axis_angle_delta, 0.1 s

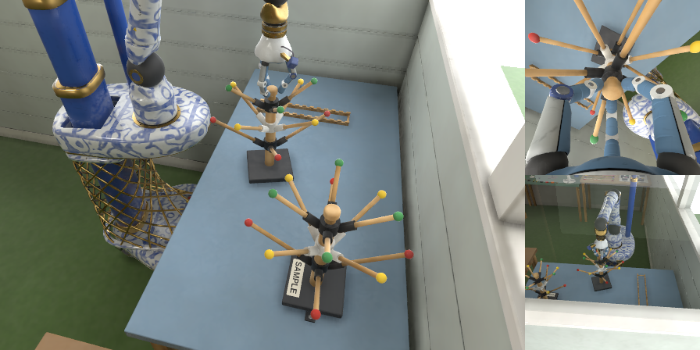R 453 -136 295, -1 -1 -100, -100 -6 1, 30, tips 0 -23 146, 21 12 146, -20 10 146. Base. Camera 487 -980 819, -5 70 -71, 100 8 1

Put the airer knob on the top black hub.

position: 0.0 0.0 0.0; rotation: 0.00 0.00 1.00 19.0; gripper: 3.4; thumb: 0.0 -0.2 0.0; index: 0.2 0.1 0.0; middle: -0.1 0.1 0.0
base: 0.0 0.0 0.0
